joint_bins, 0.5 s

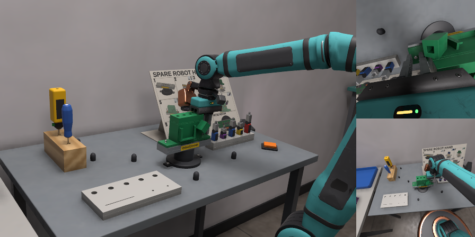R joints -21 -20 124 2 75 15, 420 144 96, 0 3 -100, -10 99 3, 18. Camera -465 864 474, 79 -54 -29, -55 -83 7

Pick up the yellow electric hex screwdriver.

128 126 114 128 144 129 41
